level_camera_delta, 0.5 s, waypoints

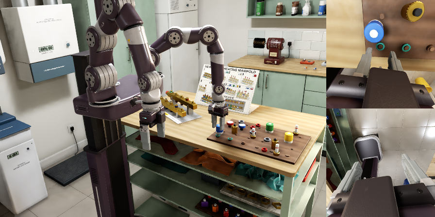R -62 490 930, 0 100 0, -49 0 -87, 94. L 260 683 1412, 0 100 0, 69 0 -72, 40. Base. Camera 759, -2 37 93, 100 6 0

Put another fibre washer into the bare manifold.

R500500500500500500500 L499546499 B500500500
